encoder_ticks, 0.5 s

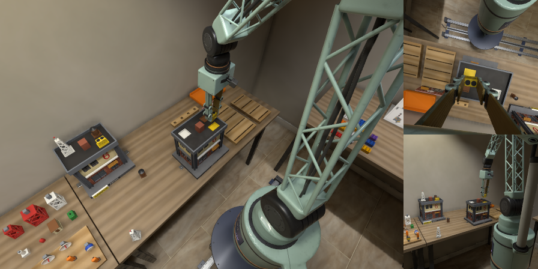R joints 59 7 131 1 41 -22, 282 -404 275, 2 0 -100, 61 79 1, 37. Torso joints 30. Base. Camera 308 202 930, 2 -60 -80, -100 -4 1
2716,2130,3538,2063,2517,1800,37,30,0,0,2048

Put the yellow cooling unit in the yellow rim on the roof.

2721,2161,3575,2046,2455,1862,29,30,0,0,2048
